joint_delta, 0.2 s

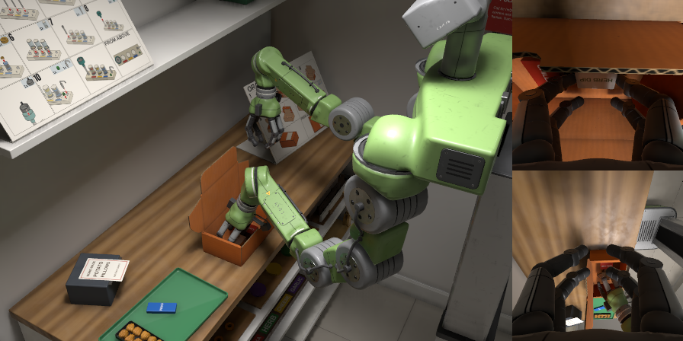R joints 12 21 71 20 73 -154 -123, 586 -275 1073, -4 14 -99, -100 1 4, 24, tips 19 -20 147, 18 20 147, -18 20 147, -18 -20 147. L joints -30 5 30 70 22 -103 -30, 563 -27 885, 37 -1 -93, 2 100 0, 52, tips 19 31 146, 18 -37 146, -18 -28 146, -18 28 146. Torso joints 773. Base. Camera -94 1002 1961, 40 -72 -57, -87 -48 0

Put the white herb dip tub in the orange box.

R500502497500499501500499t500500500i500500500m500500500r500500500 L500500498499498503498485t500497500i500503499m500500500r500500500 B500500500
